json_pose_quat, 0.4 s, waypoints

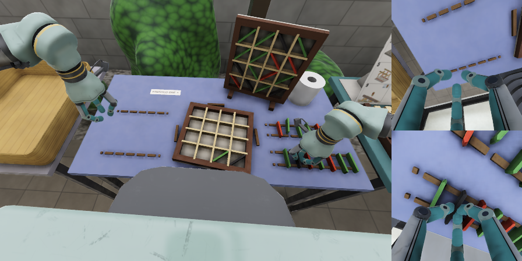R 374 -364 22, 0 -1 -100, 1 -100 1, 1, tips 0 -13 145, 5 5 144, -5 5 144. L 414 327 176, 0 0 -100, 21 -98 0, 21, tips 0 18 147, 17 -9 147, -16 -9 147. Base. Camera 95 5 603, 54 4 -84, 7 -100 0
{"right": {"position": [0.374, -0.364, 0.022], "rotation": [0.003, 1.000, 0.006, 0.000], "gripper": 0.001, "thumb": [0.000, -0.013, 0.145], "index": [0.005, 0.005, 0.144], "middle": [-0.005, 0.005, 0.144]}, "left": {"position": [0.414, 0.327, 0.176], "rotation": [0.001, 0.994, 0.105, -0.002], "gripper": 0.021, "thumb": [0.000, 0.018, 0.147], "index": [0.017, -0.009, 0.147], "middle": [-0.016, -0.009, 0.147]}, "base": [0.000, 0.000, 0.000]}

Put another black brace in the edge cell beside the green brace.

{"right": {"position": [0.374, -0.360, 0.059], "rotation": [0.003, 1.000, 0.011, 0.000], "gripper": 0.026, "thumb": [0.000, 0.012, 0.129], "index": [-0.022, -0.013, 0.119], "middle": [0.021, -0.013, 0.120]}, "left": {"index": [0.016, -0.009, 0.147]}}
